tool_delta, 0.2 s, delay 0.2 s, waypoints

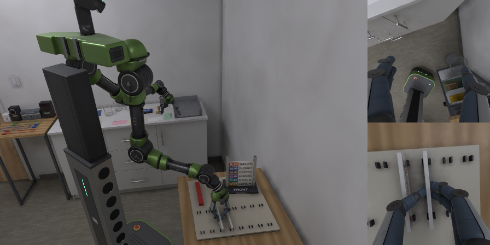R 115 1033 914, -5 94 -33, -99 -9 -9, 3, tips 0 -11 145, 12 9 147, -12 9 146. L -158 898 1842, 5 100 5, 95 -3 -30, 126, tips 0 75 145, 12 -74 147, -12 -74 147. Base. Camera 1870, -3 47 88, 100 6 0

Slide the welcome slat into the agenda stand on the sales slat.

R509500461500500500497t500515493i500486494m500489495 L500500500500500500500 B499500500
